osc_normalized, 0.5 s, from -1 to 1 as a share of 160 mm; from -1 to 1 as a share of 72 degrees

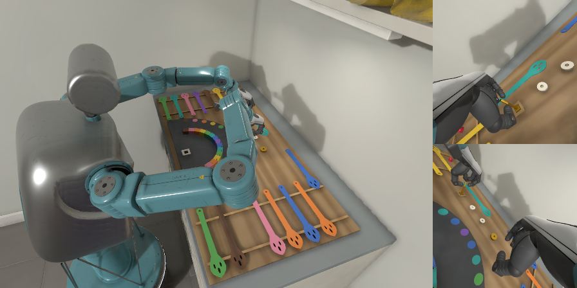R 629 -173 123, 0 0 -100, 100 0 0, 17, tips 17 25 106, 17 69 107, 6 44 74. L 776 55 55, 0 0 -100, -97 25 0, 10, tips 17 -29 107, 17 -65 108, 6 -43 74. Base. Camera 136 -681 719, 41 62 -67, 84 -55 1

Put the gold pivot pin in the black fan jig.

[0.000, 0.000, 0.000, 0.000, 0.000, 0.000, 0.64, 0.000, 0.000, 0.000, 0.000, 0.000, 0.000, 0.000, 0.000, 0.000, 0.000, 0.000, 0.000, 0.000, 0.000, 0.000, 0.98, 0.000, -0.032, -0.001, 0.002, 0.056, 0.002, 0.000, 0.000, 0.000, 0.000, 0.000, 0.000]
